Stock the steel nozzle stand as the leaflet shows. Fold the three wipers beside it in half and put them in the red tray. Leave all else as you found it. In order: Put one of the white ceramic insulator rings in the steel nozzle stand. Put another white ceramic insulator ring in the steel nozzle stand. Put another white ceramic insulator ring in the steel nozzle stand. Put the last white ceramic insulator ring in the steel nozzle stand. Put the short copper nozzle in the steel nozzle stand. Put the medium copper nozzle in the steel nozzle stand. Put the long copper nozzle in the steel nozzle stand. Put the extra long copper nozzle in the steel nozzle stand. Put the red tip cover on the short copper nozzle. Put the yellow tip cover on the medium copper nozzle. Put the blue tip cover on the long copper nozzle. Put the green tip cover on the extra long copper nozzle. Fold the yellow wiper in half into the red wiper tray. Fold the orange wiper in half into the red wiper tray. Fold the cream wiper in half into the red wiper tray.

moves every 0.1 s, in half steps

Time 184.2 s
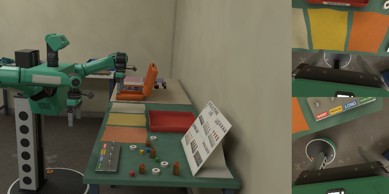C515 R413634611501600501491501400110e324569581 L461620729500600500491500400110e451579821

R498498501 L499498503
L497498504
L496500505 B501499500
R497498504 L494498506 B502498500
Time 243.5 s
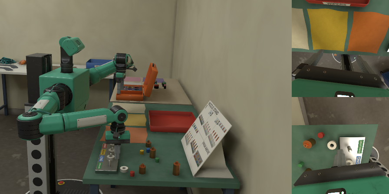C515 R472661569500600501402500481000e387609529 L462620729499600500491500400110e463583820

hold
R501498502500494500510
R503498501500486500511
R504498500500480500500
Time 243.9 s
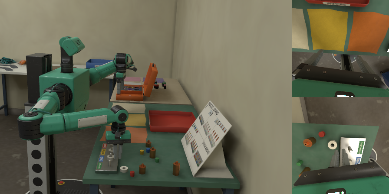C515 R473661569500600501403500474011e387609529 L462620729499600500491500400110e463583820

R505498502499478498508
R507498501499476498500
R507498501500474500509
R509498500500472500500
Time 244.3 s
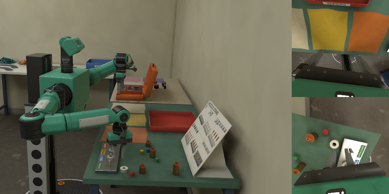C515 R475661569500600501410500457028e389609529 L462620729499600500491500400110e463583820

R510498501500470500510
R510498501500468500500
R510498501500468500510
R511500499499468498500
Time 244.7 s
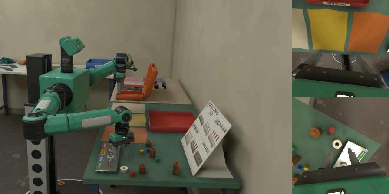C515 R478661568500600501423500436048e391610529 L462620729499600500491500400110e463583820

R511502499499466498504
R510502501500466500500
R508504502500468500500
R505506502500470500500
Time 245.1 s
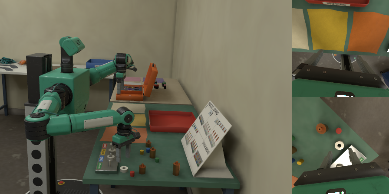C515 R480663568500600500441500419052e394610530 L462620729499600500491500400110e463583820

R504506500500470500500
R504506500499470498500
R503506501499472498500
R501506502500476500500
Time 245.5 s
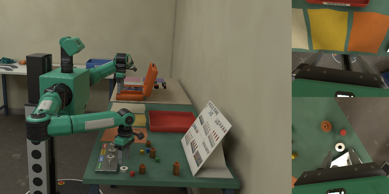C515 R481664568500600500460500408052e394611530 L462620729499600500491500400110e463583820

R501504502500478500500
R501504502500480500500
R498504501500484500500
R498502501
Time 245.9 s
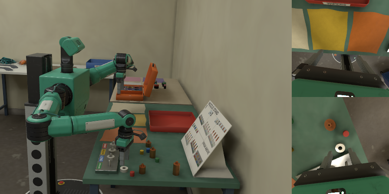C515 R481666568500600500473500404052e395611530 L462620729499600500491500400110e463583820

hold
hold
R499510503
R499522503500500500497
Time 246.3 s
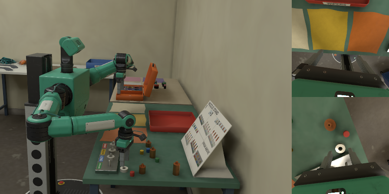C515 R481668568500600500473500404051e395611530 L462620729499600500491500400110e463583820

R499532503e507502501
R499536503e507498501
R499534503
R498528501
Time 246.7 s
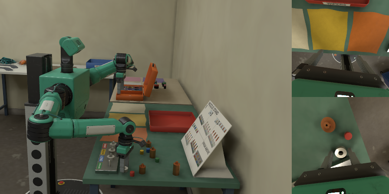C515 R482675568500600500473500404049e396611530 L462620729499600500491500400110e463583820

R498516501
hold
R498498501
R498498501500500500460
R498498501500500500460
R498498501499500498460
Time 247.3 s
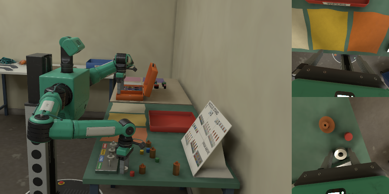C515 R482677568500600500473500404049e396612530 L462620729499600500491500400110e463583820

hold
R498498501500500500500
R498498501500500500490
R498498501500500500490
R498498501500500500490
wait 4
R498494501
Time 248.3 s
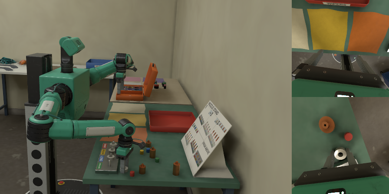C515 R482677568500600500473500404036e396612530 L462620729499600500491500400110e463583820

R498492501
R498490501
R499488503
R499486503
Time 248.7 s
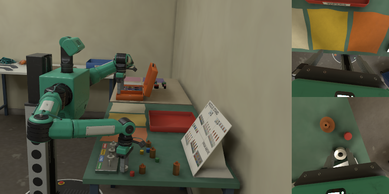C515 R482675568500600500473500404036e396612530 L462620729499600500491500400110e463583820

R499486503
R498486501
R498486501
R498488501
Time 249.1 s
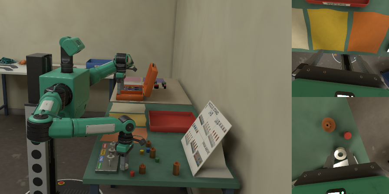C515 R482672568500600500473500404036e395611530 L462620729499600500491500400110e463583820

R498490501
hold
hold
hold
R498494501
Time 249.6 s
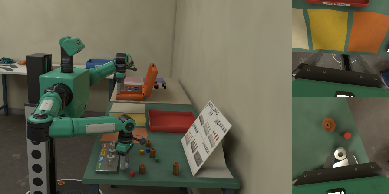C515 R482672568500600500473500404036e395611530 L462620729499600500491500400110e463583820

R498492501
R499488503
R499486503
R498486501
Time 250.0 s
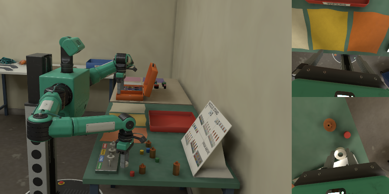C515 R482670568500600500473500404036e395611530 L462620729499600500491500400110e463583820

R498484501
R498484501
R498484501
R498484501
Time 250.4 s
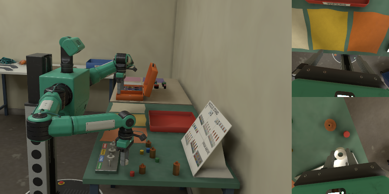C515 R482667568500600500473500404036e395610530 L462620729499600500491500400110e463583820

R499484503
R499484503
R497486502
R497488502
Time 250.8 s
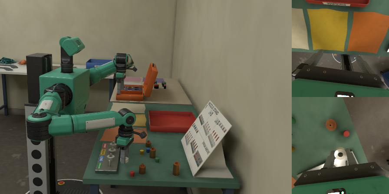C515 R482664568500600500473500404036e395610530 L462620729499600500491500400110e463583820

R498490501
hold
hold
hold
R494496501
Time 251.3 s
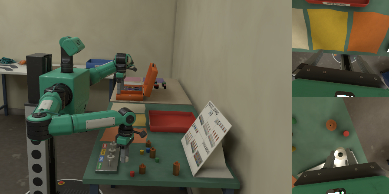C515 R482663568500600500473500404036e395610530 L462620729499600500491500400110e463583820

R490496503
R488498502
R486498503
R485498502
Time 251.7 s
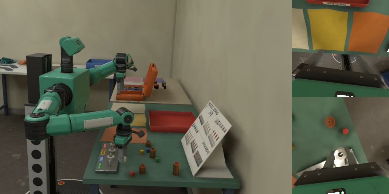C515 R479663569500600500473500404036e393610530 L462620729499600500491500400110e463583820

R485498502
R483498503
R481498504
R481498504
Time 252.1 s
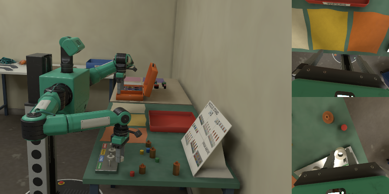C515 R476663569500600500473500404036e390610529 L462620729499600500491500400110e463583820

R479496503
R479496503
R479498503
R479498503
